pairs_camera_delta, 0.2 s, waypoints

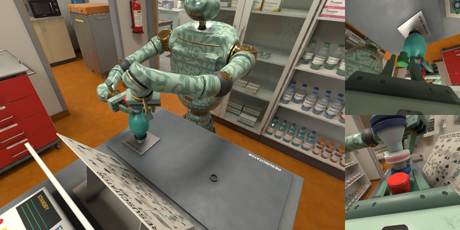R -150 -26 722, 80 38 -47, -60 47 -64, 53. L -99 -22 669, -3 38 93, -100 2 -4, 37. Base. Camera 625, 2 -79 -61

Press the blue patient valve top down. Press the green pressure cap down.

L: position x=+0 y=+0 z=-1 rotation rx=+0.1 ry=-2.0 rz=-1.5 | base forward=+0 left=+0 turn_left=+0.0
